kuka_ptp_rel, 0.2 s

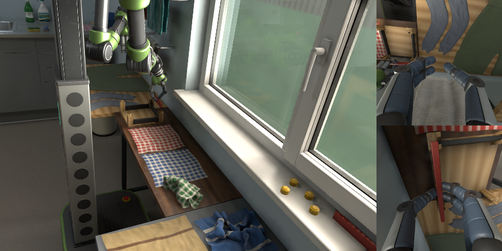R joints -63 19 61 -34 -67 -106, 351 222 121, -9 1 -100, -100 0 9, 3, tips 0 -10 144, 12 10 146, -12 10 146. L joints 52 -20 140 -23 -87 -148, 218 471 337, 0 0 -100, 0 100 0, 16, tips 0 18 146, 12 -15 146, -12 -15 146. Torso joints 823. Base. Camera -200 -1259 822, 41 78 -48, 91 -41 10

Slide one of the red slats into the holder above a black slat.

R: PTP_REL {A1 -0.05, A2 0.33, A3 -0.68, A4 -0.17, A5 0.09, A6 -0.25}
R: GRIP(0.0)
L: PTP_REL {A1 0.05, A2 0.05, A3 -0.07, A4 0.03, A5 0.01, A6 -0.03}
L: GRIP(15.7)
